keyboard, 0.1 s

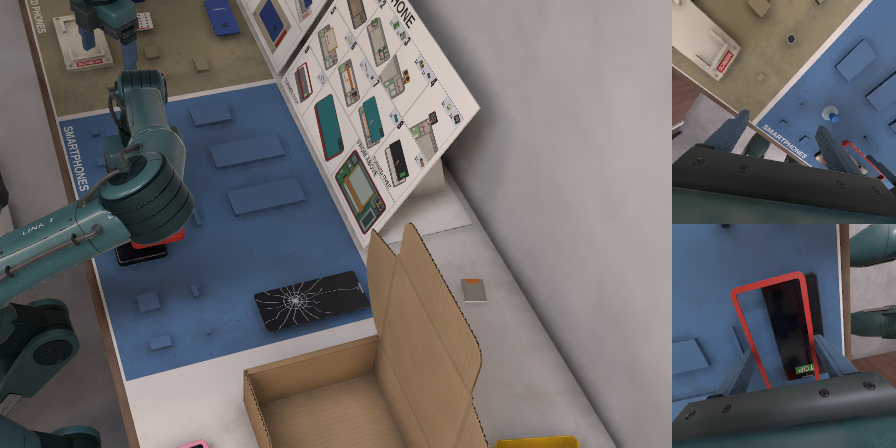R -212 1103 1014, -3 100 -5, -94 -4 -35, 80. L -298 1023 1256, 0 100 -1, 76 0 -65, 92. Base. Camera 1151, 6 75 66, 100 -8 0

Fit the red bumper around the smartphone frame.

R> a6 f5 s1 x8
